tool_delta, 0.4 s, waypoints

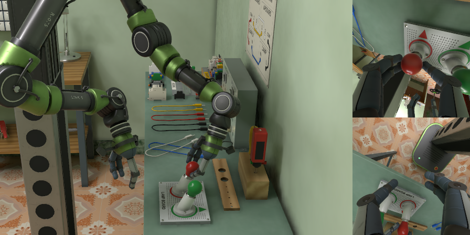R -143 791 1265, 0 100 0, -61 0 79, 56, tips 0 -37 145, 12 36 146, -12 36 147. L 65 802 1357, -44 86 27, 3 32 -95, 39, tips 0 30 146, 12 -26 147, -12 -25 147. Base. Camera 906, 1 42 91, 100 -1 0

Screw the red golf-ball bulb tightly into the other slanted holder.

R500499500500500500501t500500500i500500500m500500500 L500499502500533600483t500484495i500510496m500509497 B500500500
